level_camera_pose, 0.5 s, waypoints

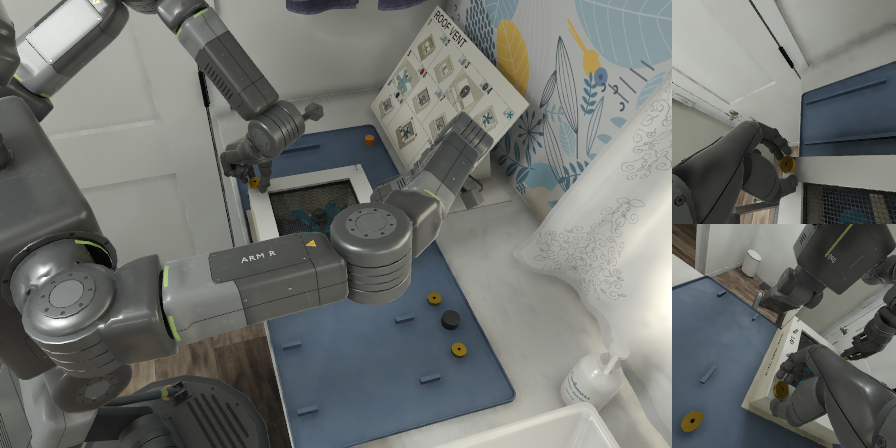R 111 710 621, 0 100 0, -98 0 -20, 29, tips 15 25 125, 24 69 125, 6 69 126, -10 41 66, -21 39 60. L -149 711 768, 0 100 0, 70 0 -71, 29, tips 15 -25 124, 24 -69 125, 6 -70 126, -10 -40 66, -21 -40 59. Base. Camera 822, 1 74 68, 100 -2 0
R528678405500600500402500480029t500500500i500500500m500500500r500500500l500500500 L463678442500600500570500429029t500500500i500500500m500500500r500500500l500500500 B500500500

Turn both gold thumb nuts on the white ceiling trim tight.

R528678405500600500402500480018t500505500i500494500m500493500r500500499l499500499 L463678442500600500570500429020t500496500i500504500m501506499r500500499l500500499
